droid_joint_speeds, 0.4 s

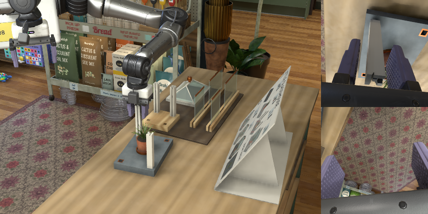R joints 102 8 -86 82 -79 97 -104, 516 50 390, 0 0 -100, 0 -100 0, 94. L joints 55 68 -71 114 73 -83 9, 428 363 120, -1 0 -100, 59 81 0, 38. Torso joints 596. Base. Camera 1707 65 840, -85 25 -47, 29 96 -1

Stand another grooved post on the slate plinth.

[0.00, 0.00, 0.00, 0.00, 0.00, 0.00, 0.00, 0.00, 0.07, 0.04, 0.06, 0.06, 0.09, -0.11, 0.01, 0.59, 0.000, 0.000, 0.000, 0.000]
